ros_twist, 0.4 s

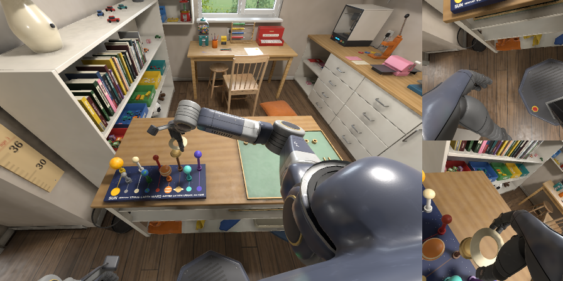R 559 -106 233, -2 3 -100, 100 5 -2, 73, tips 15 1 124, 24 89 125, 6 89 125, -10 42 58, -22 41 52. L 187 214 136, -52 -9 -85, -84 -14 53, 96, tips 15 12 123, 21 -106 124, 4 -106 125, -13 -107 122, -28 -104 102. Base. Head -26 48. Camera 103 -35 728, 60 -30 -74, -45 -90 0

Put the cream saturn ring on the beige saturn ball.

right_twist: {linear: {x: 0.001, y: 0.041, z: -0.032}, angular: {x: 0.01, y: 0.00, z: 0.06}}
right_gripper: {position: 0.058}
right_thumb: {thumb_x: 0.000, thumb_y: 0.000, thumb_z: 0.000}
right_index: {index_x: 0.000, index_y: 0.000, index_z: 0.000}
right_middle: {middle_x: 0.000, middle_y: 0.000, middle_z: 0.000}
right_ring: {ring_x: 0.000, ring_y: 0.000, ring_z: 0.000}
right_little: {little_x: 0.000, little_y: 0.000, little_z: 0.000}
left_twist: {linear: {x: 0.000, y: 0.001, z: 0.000}, angular: {x: 0.00, y: 0.00, z: 0.00}}
left_gripper: {position: 0.096}
left_thumb: {thumb_x: 0.000, thumb_y: 0.000, thumb_z: 0.000}
left_index: {index_x: 0.000, index_y: 0.000, index_z: 0.000}
left_middle: {middle_x: 0.000, middle_y: 0.000, middle_z: 0.000}
left_ring: {ring_x: 0.000, ring_y: 0.000, ring_z: 0.000}
left_little: {little_x: 0.000, little_y: 0.000, little_z: 0.000}
cmd_vel: {linear: {x: 0.000, y: 0.000}, angular: {z: 0.000}}
head: {pan: 0.00, tilt: 0.00}
